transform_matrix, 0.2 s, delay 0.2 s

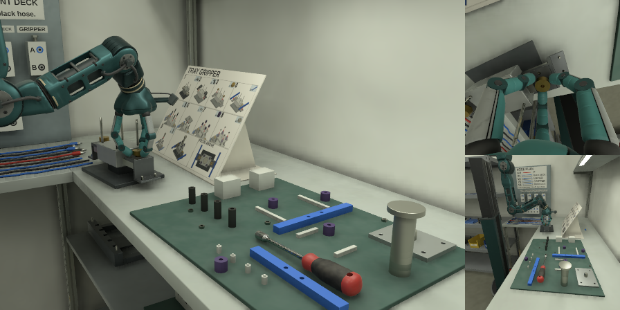R 396 -36 88, 0 0 -100, -87 -48 0, 28, tips 0 -23 151, 19 11 151, -19 11 152. Base. Camera -260 -924 361, 72 64 -26, 66 -75 0
matrix: 0.485 -0.875 0.003 0.396 -0.875 -0.485 -0.003 -0.036 0.004 -0.001 -1.000 0.088; gripper: 0.028; thumb: 0.000 -0.023 0.151; index: 0.019 0.011 0.151; middle: -0.019 0.011 0.152
base: 0.000 0.000 0.000

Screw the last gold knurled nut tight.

matrix: 0.606 -0.796 0.002 0.396 -0.796 -0.606 -0.002 -0.036 0.003 -0.001 -1.000 0.088; gripper: 0.034; thumb: 0.000 -0.025 0.152; index: 0.021 0.012 0.152; middle: -0.022 0.012 0.152
